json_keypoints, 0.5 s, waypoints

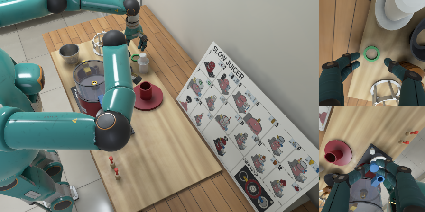R 410 -147 210, -2 -2 -100, -80 -60 2, 13, tips 0 -12 144, 12 16 146, -12 18 146. L 614 222 56, 0 1 -100, -97 -26 0, 56, tips 0 37 145, 12 -36 146, -12 -36 146. Base. Camera 217 -823 1007, 28 56 -78, 89 -45 0
{"right": {"points": [412.4, -145.1, 329.8, 423.2, -137.1, 209.4, 397.2, -156.8, 210.2], "thumb": [0.0, -12.3, 144.4], "index": [11.5, 16.5, 145.7], "middle": [-11.5, 18.3, 146.0]}, "left": {"points": [613.7, 221.0, 176.4, 577.5, 212.3, 56.2, 650.5, 231.7, 56.6], "thumb": [0.0, 37.1, 145.5], "index": [11.5, -35.5, 146.3], "middle": [-11.5, -35.6, 146.4]}, "base": [0.0, 0.0, 0.000]}

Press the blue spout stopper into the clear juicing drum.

{"right": {"points": [358.3, -112.0, 341.8, 364.3, -108.2, 221.6, 346.9, -118.1, 222.0], "thumb": [0.0, 14.5, 128.5], "index": [11.5, -6.3, 135.8], "middle": [-11.5, -5.5, 135.2]}, "left": {"points": [613.9, 221.1, 176.5, 577.4, 212.2, 56.3, 651.0, 231.8, 56.7], "thumb": [0.0, 36.5, 144.7], "index": [11.5, -36.6, 146.1], "middle": [-11.5, -35.7, 146.3]}, "base": [-0.1, 0.1, 0.000]}
